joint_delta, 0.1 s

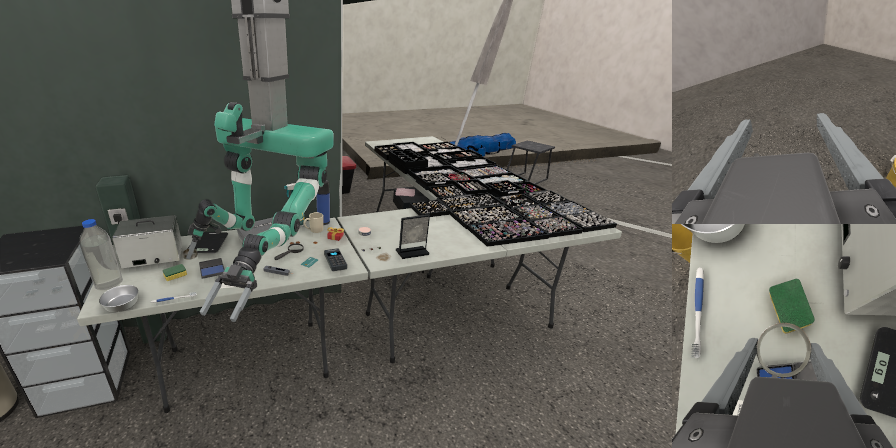R joints 8 -4 139 160 113 -149, 270 -313 867, 28 -35 -89, -77 -64 1, 63. L joints 12 68 40 0 -38 0, 739 356 1121, 92 19 -34, 21 -98 0, 80. Torso joints 250. Base. Camera 1313 1028 1814, -78 -43 -46, -48 88 0

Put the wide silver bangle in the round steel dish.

R502499502502499499491 L499500500497500503500 B500502567
